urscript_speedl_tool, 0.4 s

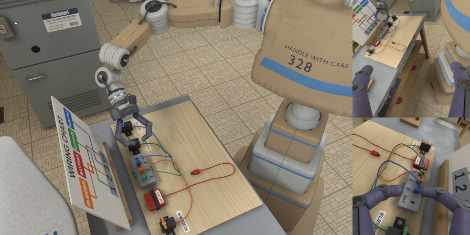R -129 684 544, 42 56 -71, -76 -21 -62, 24, tips 0 -20 130, 0 20 130. L 472 488 430, -71 58 39, 62 26 74, 126, tips 0 75 146, 0 -74 147. Base. Camera 779, -2 72 69, 100 2 0

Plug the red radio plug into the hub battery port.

speedl(in_tool([0.090, -0.047, 0.023, 0.23, -0.43, -0.48]), a=5) # right
rq_move(206) # right
set_thumb([0.000, 0.000, 0.000]) # right
set_index([0.000, 0.000, 0.000]) # right
speedl(in_tool([0.000, 0.000, 0.000, 0.00, 0.00, 0.00]), a=5) # left
rq_move(0) # left
set_thumb([0.000, 0.000, 0.000]) # left
set_index([0.000, 0.000, 0.000]) # left
set_base([0.000, 0.000, 0.000])
